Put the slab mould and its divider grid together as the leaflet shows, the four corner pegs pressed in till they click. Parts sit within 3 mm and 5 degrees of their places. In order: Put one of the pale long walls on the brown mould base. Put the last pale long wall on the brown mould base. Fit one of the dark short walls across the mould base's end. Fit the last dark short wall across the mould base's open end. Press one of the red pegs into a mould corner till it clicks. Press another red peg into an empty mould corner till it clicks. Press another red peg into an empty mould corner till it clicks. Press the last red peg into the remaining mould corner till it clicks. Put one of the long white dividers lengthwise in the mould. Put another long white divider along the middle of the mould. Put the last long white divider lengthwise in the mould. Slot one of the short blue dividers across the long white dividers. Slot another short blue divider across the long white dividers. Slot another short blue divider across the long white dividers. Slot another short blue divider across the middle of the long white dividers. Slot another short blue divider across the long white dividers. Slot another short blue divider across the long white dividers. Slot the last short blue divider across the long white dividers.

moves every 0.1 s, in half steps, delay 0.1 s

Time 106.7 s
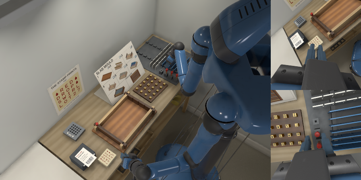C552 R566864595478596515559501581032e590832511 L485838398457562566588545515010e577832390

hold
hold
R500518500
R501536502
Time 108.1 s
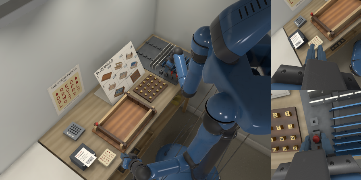C552 R566877595479597515559500581032e590832508 L485838397457562566588545515010e577832390

hold
hold
hold
hold
R500496500
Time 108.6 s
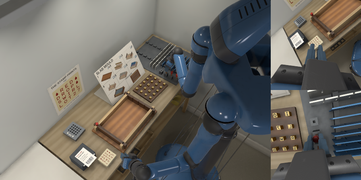C552 R566877595479597515559500581018e590832508 L485838397457562566588545515010e577832390

R500476500
R500454500
R496432498
R487418490
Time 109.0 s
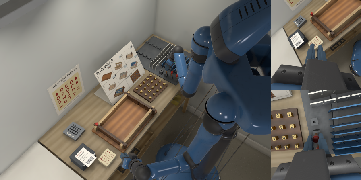C552 R566870595479597515559500581018e590832510 L485838398457562566588545515010e577832390

R461438470
R434468450
R420486438
R416494434
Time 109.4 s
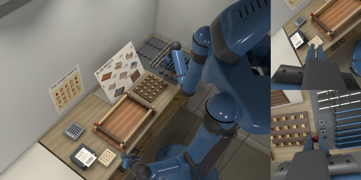C552 R555858587479597516559500581018e589832507 L485838398457562566588545515010e577832390

R413498434500500503500
R413498434
R413498434
R413498434
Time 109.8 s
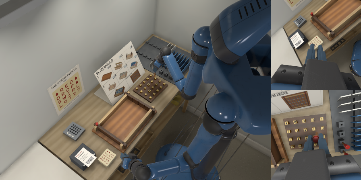C552 R536857573479596516559500581018e590832503 L485838397457562566588545515010e577832390

R413498434
R412498432
R412498432
R413498434
